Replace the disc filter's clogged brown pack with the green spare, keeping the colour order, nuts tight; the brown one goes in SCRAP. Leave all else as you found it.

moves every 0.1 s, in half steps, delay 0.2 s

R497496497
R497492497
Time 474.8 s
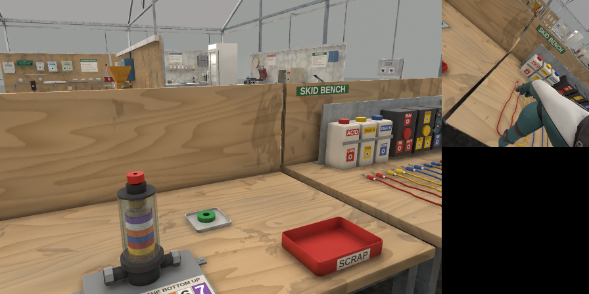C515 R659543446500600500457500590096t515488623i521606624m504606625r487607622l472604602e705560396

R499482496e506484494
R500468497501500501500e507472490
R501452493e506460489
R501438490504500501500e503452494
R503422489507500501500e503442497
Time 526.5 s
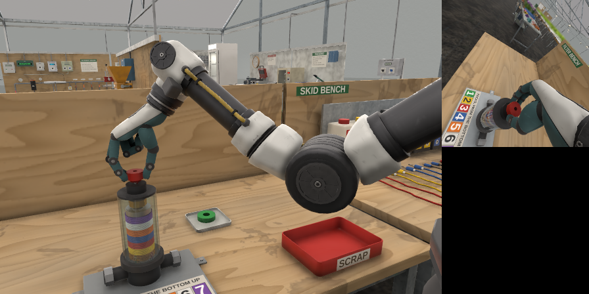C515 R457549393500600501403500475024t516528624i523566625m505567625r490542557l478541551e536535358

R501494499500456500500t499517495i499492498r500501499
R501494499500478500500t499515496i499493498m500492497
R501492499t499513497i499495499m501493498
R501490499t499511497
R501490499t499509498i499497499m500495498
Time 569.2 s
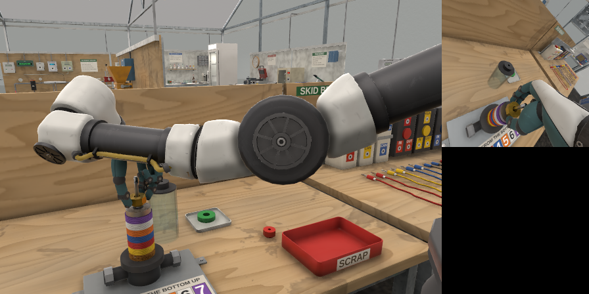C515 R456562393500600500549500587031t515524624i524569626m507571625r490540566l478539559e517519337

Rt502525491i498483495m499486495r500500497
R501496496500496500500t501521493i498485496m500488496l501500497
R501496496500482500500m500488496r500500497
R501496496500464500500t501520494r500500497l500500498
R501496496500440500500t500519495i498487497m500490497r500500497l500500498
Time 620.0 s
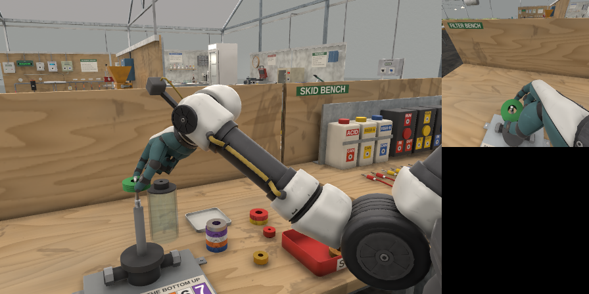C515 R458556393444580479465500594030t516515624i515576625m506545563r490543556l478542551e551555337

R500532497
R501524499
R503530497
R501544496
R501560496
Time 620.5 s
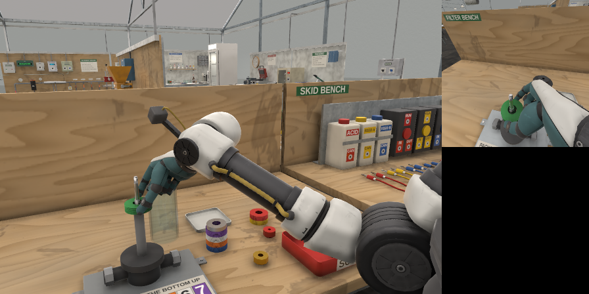C515 R458566393444580479465500594030t516515624i515576625m506545563r490543556l478542551e554556336

R501570496
R501570499
R501564499
R503554497
R501536496
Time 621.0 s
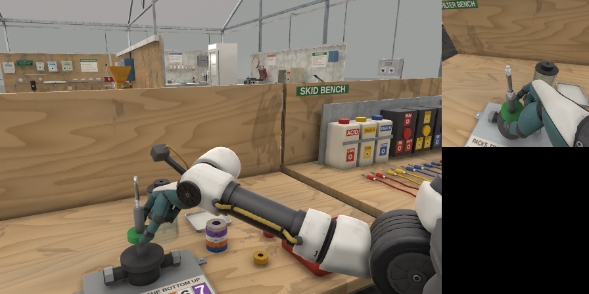C515 R458585393444580479465500594030t516515624i515576625m506545563r490543556l478542551e559559334

R500520497t500511499i501489499
R501506499t500504500i500496500
Rt500499500i500501500
Rt500497500i500503500
R500496497t500495500i500505500
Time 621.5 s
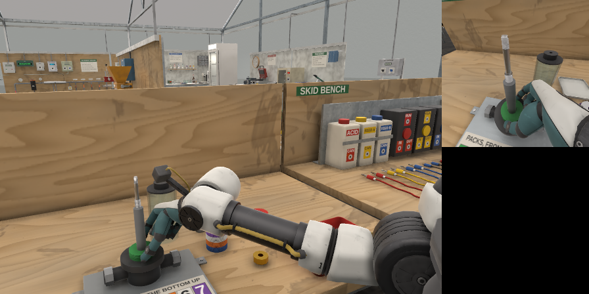C515 R458591393444580479465500594032t516514625i515578626m506545563r490543556l478542551e560559334

Rt499493500i500508500m500499505r500500503l500498504
Rt499496500i500505500m500499506r500499504l500499503
Rm500500506r500498507l501498506
Rm500500506r500500504l501499504
Rm500500505r500501503l500500503
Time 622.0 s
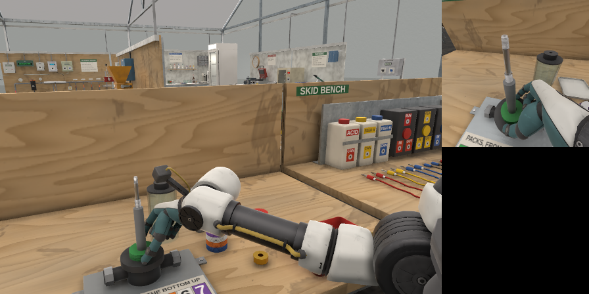C515 R458591393444580479465500594042t515508625i515585626m506544568r490541560l478540555e559559334

Rm500500504r500500502l500500502
Rm500500502r500500502
hold
R503496497t500498500i500503500r500499501l501500501
R510488501r500499501
R520478506
R535466510r500499501
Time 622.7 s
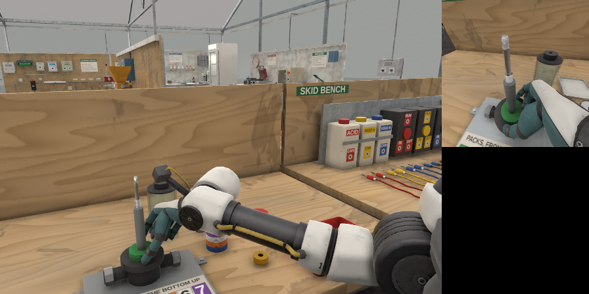C515 R458590393444580479465500594043t515507625i515587626m506544574r490541565l478539559e560559334

R551460517
R568460534499500501500
R579468549
R586478558500498503500
R587488563499498504500
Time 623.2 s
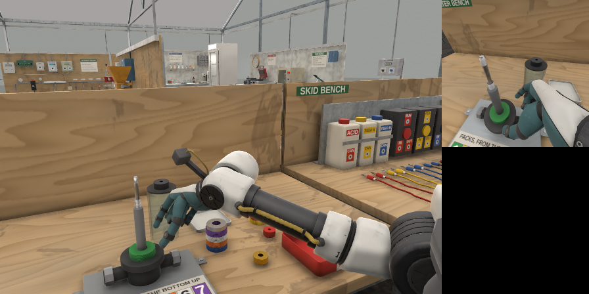C515 R468583398443580479465500594045t515506625i515588626m506544574r490540566l479539560e569561339

R587496566499498504500
R584500566499498504500
R583504567499498507500
R582508568499496507500
R582512571497496506500
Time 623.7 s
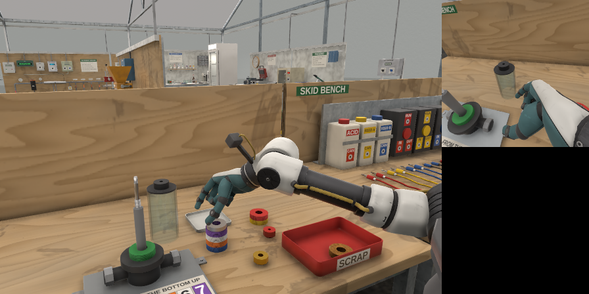C515 R493581417441577477464500593045t515506625i515588626m506544574r490540566l479539560e600555363

R580514570496496507500
R580518570497496508500
R577520570499496507500
R569520564497498506500
R561518555499498504500
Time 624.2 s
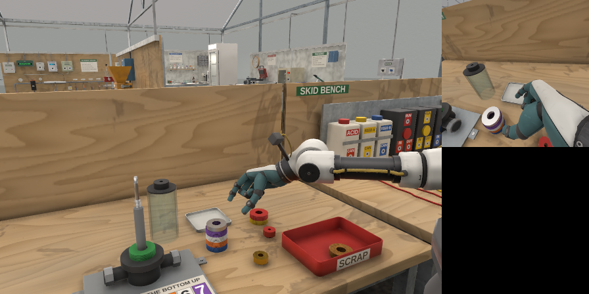C515 R512585434437573473460500592045t515506625i515588626m506544574r490540566l479539560e617540376

R553520551499500504500
R552524550497500503500
R551524548497498503500
R541524544
R531528537500498503500
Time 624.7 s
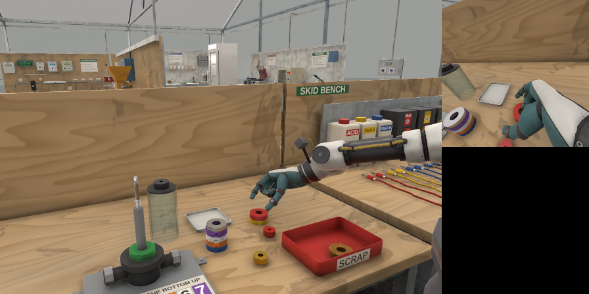C515 R530592452434569470459500591045t515506625i515588626m506544574r490540566l479539560e618528386

R515528521
R501518504
R496510496500500500500
hold
R497496497
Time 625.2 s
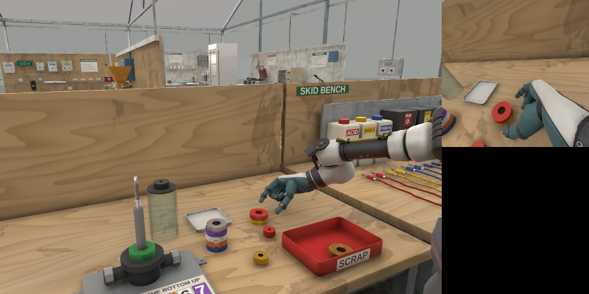C515 R535599459433568469458500591045t515506625i515588626m506544574r490540566l479539560e610531387

hold
hold
R494500494
R489504491
R482510490
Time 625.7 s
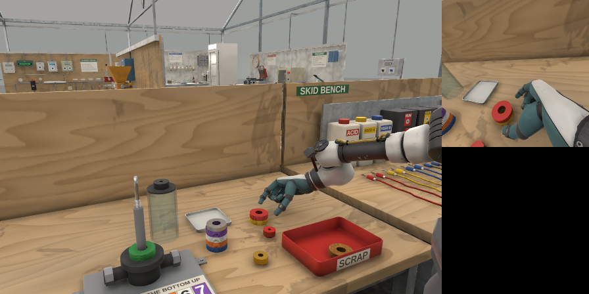C515 R535599459433568469458500591045t515506625i515588626m506544574r490540566l479539560e610531387

R477514489
R477516489
R480514489t500501500i500499500
R483512489t500502500i500498500
R487508490t500500499i500499500
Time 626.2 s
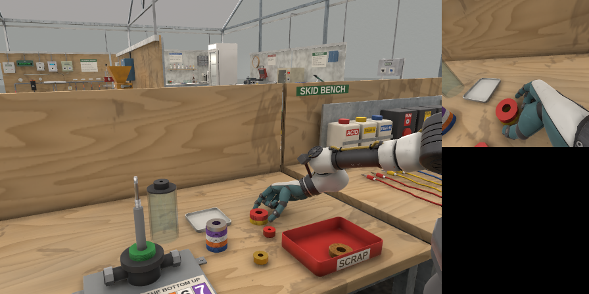C515 R529604457433567469458500591045t515506625i515588626m506544574r490540566l479539560e604535385

R492504491t500503500i500497500
Rt500501500i500499500
Rt500506500i500495500r500500499
Rt500511500i501490500m500500497r500500497l500500498
Rt501517499i502484499l501500497
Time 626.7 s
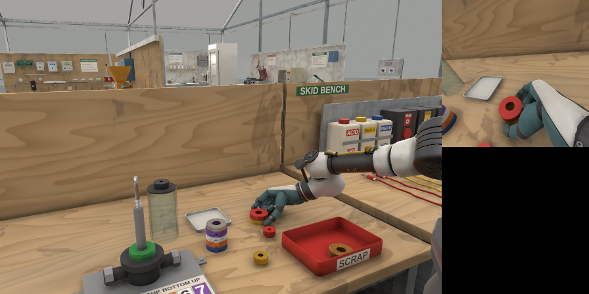C515 R527606456433568469458500591041t515508624i515585626m506544574r490540566l479539560e602537384

R500494497t501518498i502483498m500500497r500500497
Rt501518497i501483497m500500497r500500497l501501497
Ri501483497m500500497r500500497
Rt501517497i501482497m500500497r500500497l500500498
Rm500500497r500501497l500500498
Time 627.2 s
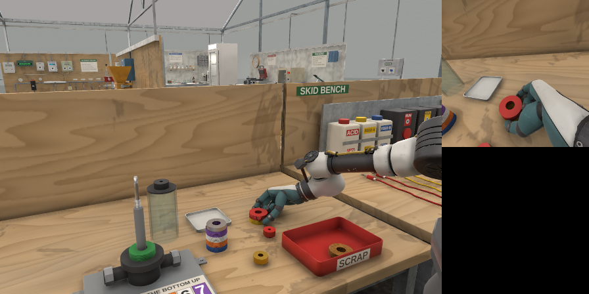C515 R527606456433568469458500591029t515517624i515578626m506544569r490540561l479540555e602537384

Rm500500497l500500498
hold
Rm500500497r500501498l500501498
hold
hold
R499494496m500501499r500501499l500501499
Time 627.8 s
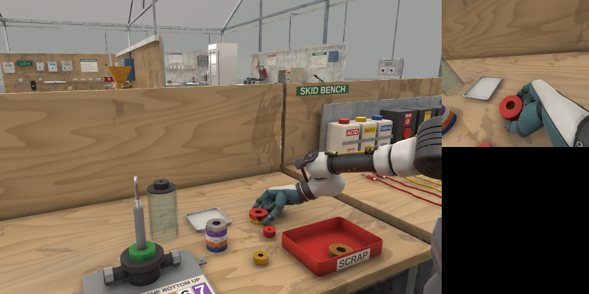C515 R528606456433568469458500591029t515517624i515578626m506544564r490541557l478541552e602537384

hold
hold
R500488497
R500482497
R499472496
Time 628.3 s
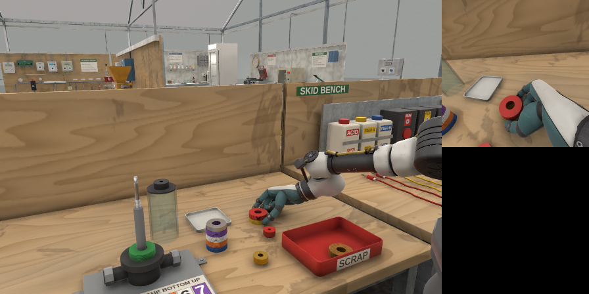C515 R527605456433568469458500591029t515517624i515578626m506545563r490542556l478542551e603537384

R499468496500498500500
R499470496
R500480497
hold
R500492497
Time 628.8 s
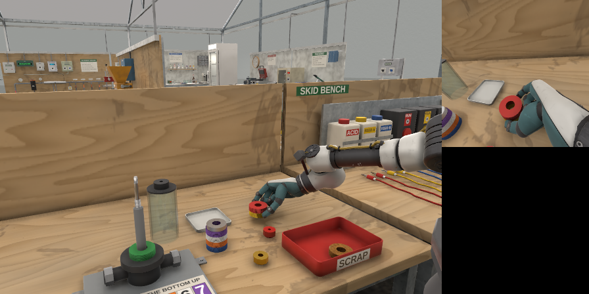C515 R527600456433568468457500590029t515517624i515578626m506545563r490542556l478542551e607535385

hold
hold
R494490491
R487482487
R476470476
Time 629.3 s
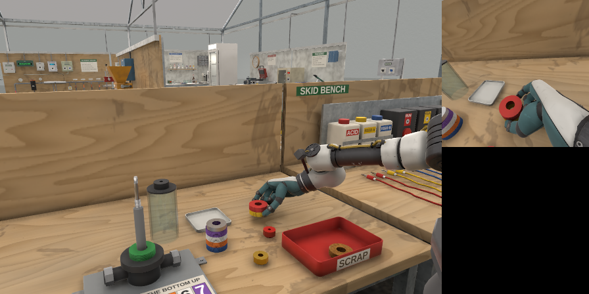C515 R527599456433568468457500590029t515517624i515578626m506545563r490542556l478542551e608534385

R463458466
R452446454
R441436446500498500500
R435430440
R432428440
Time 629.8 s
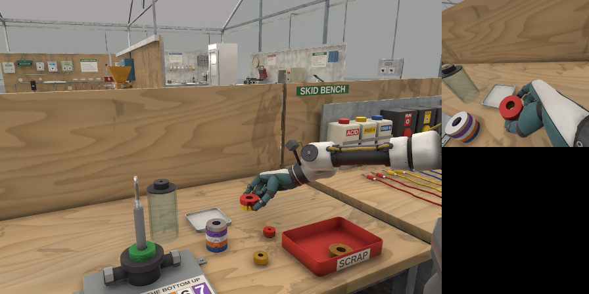C515 R517588446434568468457500590029t515517624i515578626m506545563r490542556l478542551e614535382

R432430440499498501500
R431430439
R432432440501496501500
R431432439
R431432439500496500500
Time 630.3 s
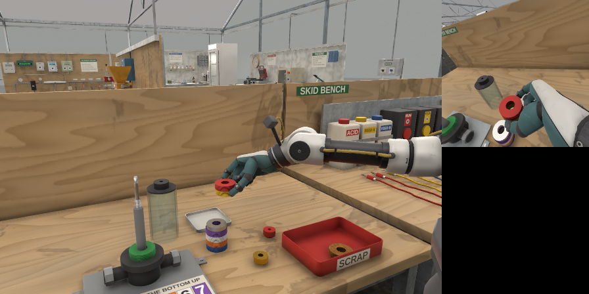C515 R499570431434568467455500589029t515517624i515578626m506545563r490542556l478542551e610540379

R430432437
R430434437500496500500
R430438437500496500500
R428440436500496500500
R430442435500496500500
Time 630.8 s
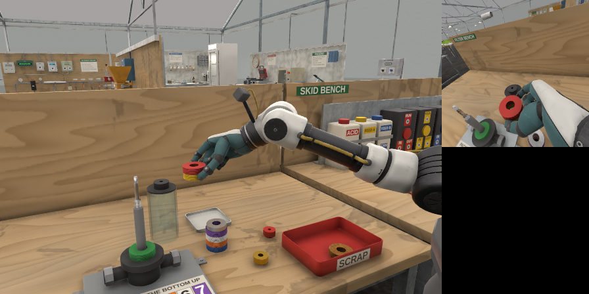C515 R483555416435568465453500588029t515517624i515578626m506545563r490542556l478542551e596548373

R430448435
R434456439500498500500
R442468447500498500500
R452482454
R463500466
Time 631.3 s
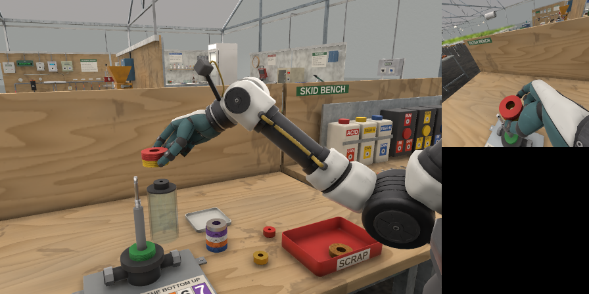C515 R464542399436568463450500587029t515517624i515578626m506545563r490542556l478542551e564554356

R476512476
R490516487
R497512494
R500506497
R501500496500498500500
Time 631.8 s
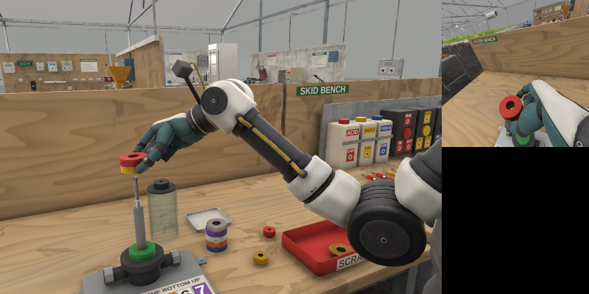C515 R458545394436568463450500587029t515517624i515578626m506545563r490542556l478542551e558554349

hold
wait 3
R501498499
hold
hold
hold
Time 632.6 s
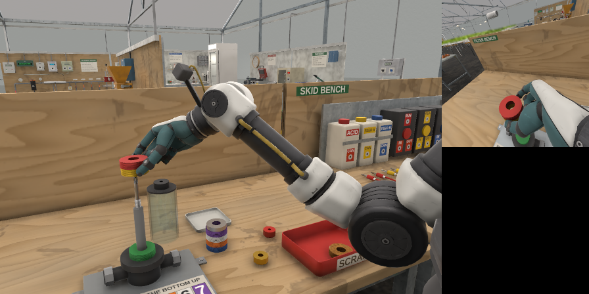C515 R458546394436568463450500586029t515517624i515578626m506545563r490542556l478542551e558554349

R501506496
R501518496
R501534496
R501546496
R501554496
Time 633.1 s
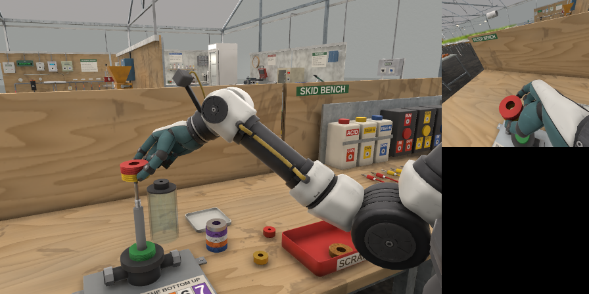C515 R458549394436568463450500586029t515517624i515578626m506545563r490542556l478542551e559555349

R501554496
R503544497
R501532499
R500524497
R500520497
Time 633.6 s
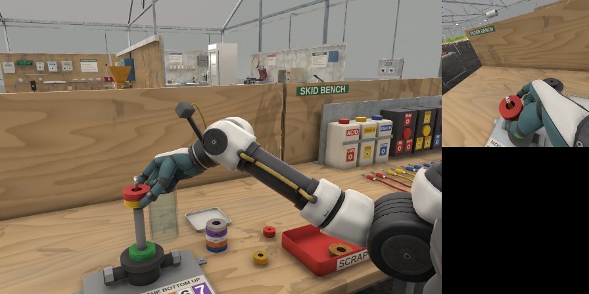C515 R458563394436568463449500586029t515517624i515578626m506545563r490542556l478542551e564558346

R501520496
R501518499
R501518499
R501518499
R501520496
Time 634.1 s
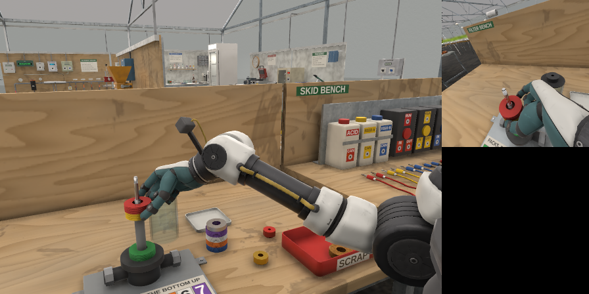C515 R458569394436568463449500586029t515517624i515578626m506545563r490542556l478542551e565559345

R501520496
R501520499
R501520499
R501518499
R501518496
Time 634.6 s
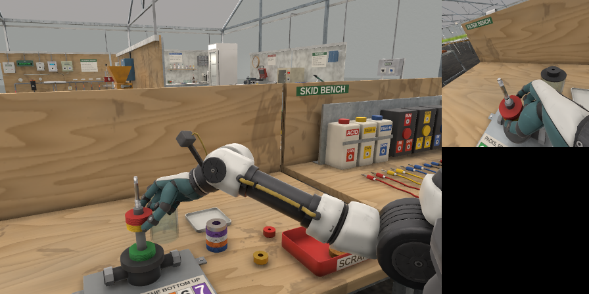C515 R458575394436568463449500586029t515517624i515578626m506545563r490542556l478542551e566559344

R500518497
R501518499
R501520499
R501520499
R503520497
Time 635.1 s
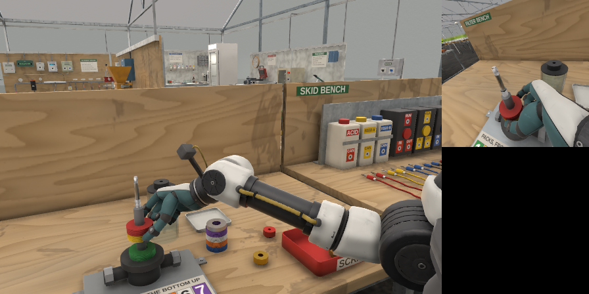C515 R458581394436568463449500586029t515517624i515578626m506545563r490542556l478542551e566560343

R501518496
R500516497
R501512499t501513498i501487498r500501500
Rt500504500i500495500
Rt500499500i500501500r500499500
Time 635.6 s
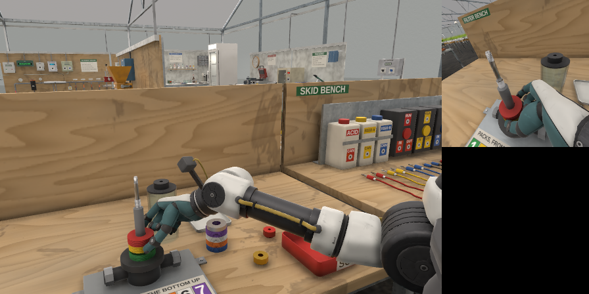C515 R458587394436568463449500586029t515517624i515578626m506545563r490542556l478542551e566560342

Rt500497500i500503500r500499500
Rt500495500i500505500
Rt500489500i500510500m500499505r500499504l500498504
Rt500491500i500507500m500499506l500499503
Rt500495500m500500506r500499507l501498506
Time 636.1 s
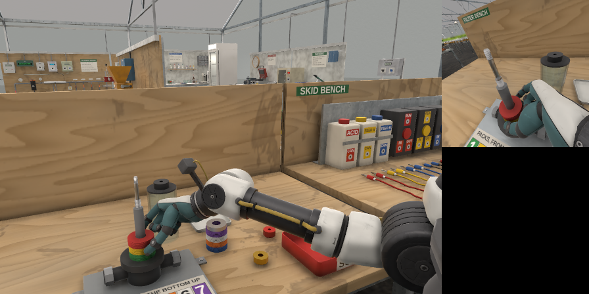C515 R458587394436568463450500586039t515510625i515585626m506544564r491541557l478541552e567560342

Rm500500506
Rm500500505r499500504l500500503
Rl500500502
Rm500500502r500500502l500500502
hold
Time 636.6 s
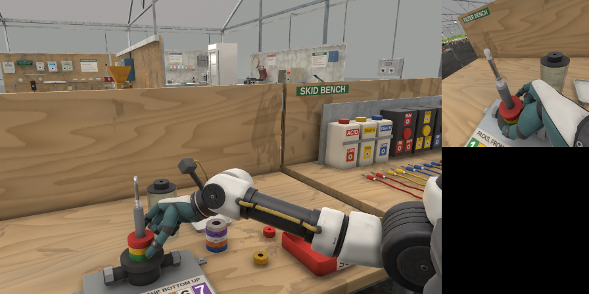C515 R458587394436568463450500586046t515505625i515588626m506544574r490540566l478539559e567560342

hold
R507488501
R518478507
R534464517
R549456527
R566456539
R582464549
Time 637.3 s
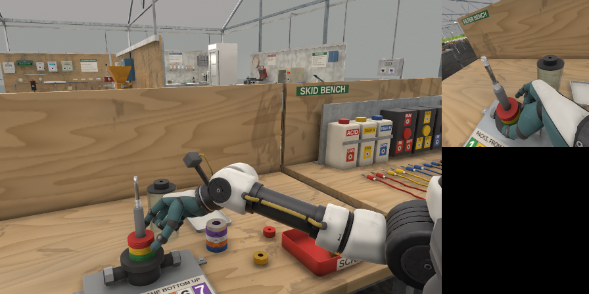C515 R463582396436568463450500586046t515505625i515588626m506544574r490540566l478539559e573560347

R587478557
R590492563
R590506563
R589518561
R583530561
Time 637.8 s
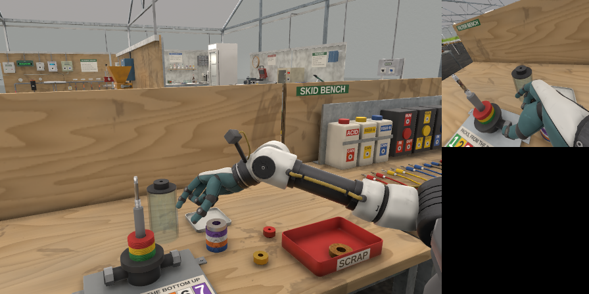C515 R485577411436568463450500586046t515505625i515588626m506544574r490540566l478539559e598554365

R576540560
R561550550
R541558536
R517558517
R496552501
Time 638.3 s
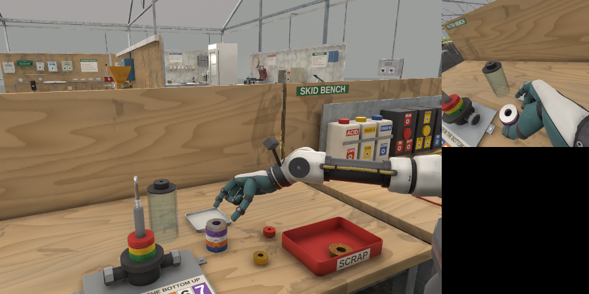C515 R503586426436567463449500586046t515505625i515588626m506544574r490540566l478539559e611545374

R484538493
R484522490
R490508493
hold
hold
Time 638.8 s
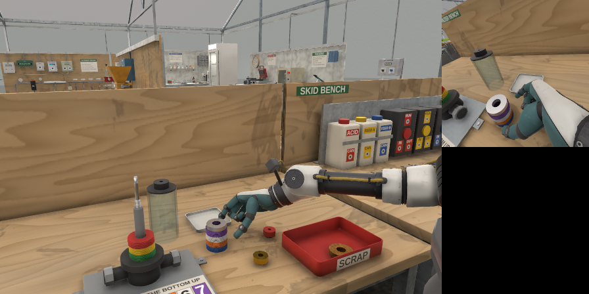C515 R503599427436567463449500586046t515505625i515588626m506544574r490540566l478539559e605549371

hold
R496502493
R490508490
R485512487
R482516487
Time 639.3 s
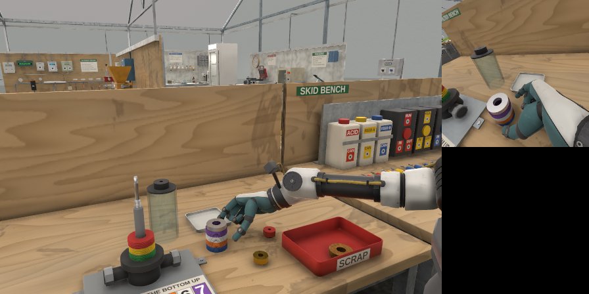C515 R502600426436568463449500586046t515505625i515588626m506544574r490540566l478539559e603550370

R482516487
R482516487t500503500i500497500
R486510489
R490508490t500503500
R494502494t500503500i500497500
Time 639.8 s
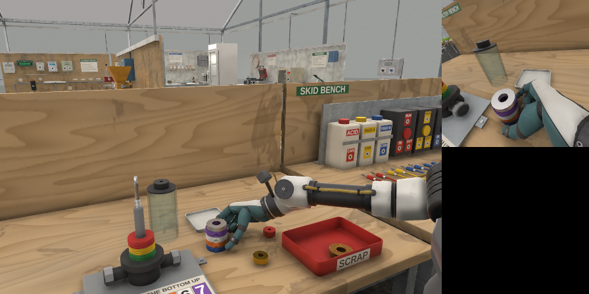C515 R497605424436567463449500586043t515507625i515586626m506544574r490540566l478539559e598553366

R497498497t500501500i500499500
Rt500505500i500495500m500500499r500500499
Rt500502500i500497500m500499500r499500500
Rt500510500i500489500m500500501
Rt500510500i500489500m500500501r500500501
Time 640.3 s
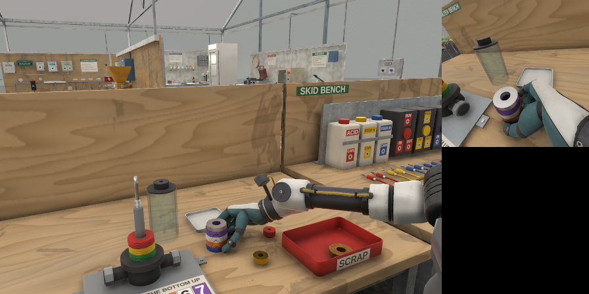C515 R497606423436568463449500586036t515511625i515581626m506544574r490540566l478539559e597553366

Rt500499500i500499500
Rt500504499i501494499m500500499r500500499l501500499
Rt501511498i502487497m500500497r500500497l501500497
Rt501517498i502483497
Rt501517498m500500497r500500497l501500497
Rt501520497i501482497m500500497r500500497
Rm500500497r500500497l500500498
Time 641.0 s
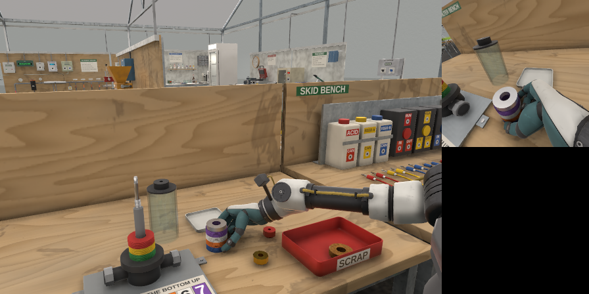C515 R497606423436568463449500586031t515514625i515576625m506544572r490540563l479539557e597553366

Rm500500497r500500497l500500498
hold
R501490499t502519497i503482496m500500497r500501497l500501498
R501484499
R499472499m500500497r500501498l500501498
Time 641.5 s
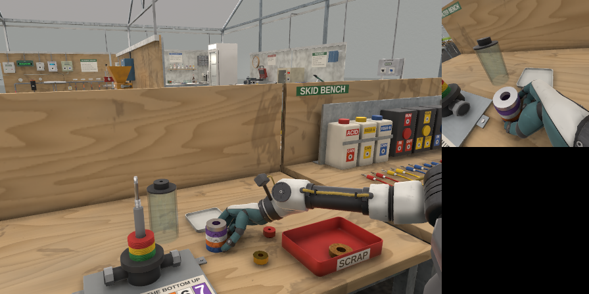C515 R497605423436568463449500586030t515514624i514576625m506544567r490540559l479540553e597553366

R500468497
R500470497
R500480497m500501498r500501499l500501499
hold
hold
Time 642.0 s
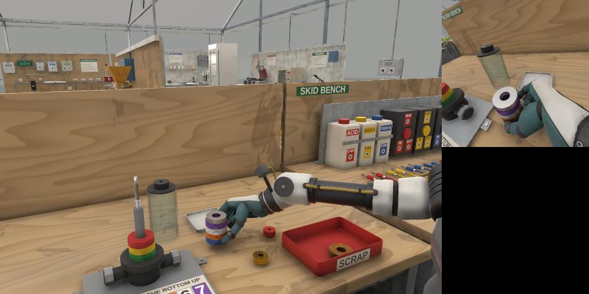C515 R497599423436568463450500586031t515514624i515576625m506544564r490541557l478541551e600552367

Rr499502499
hold
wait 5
R500486497
R499474496
R494454494
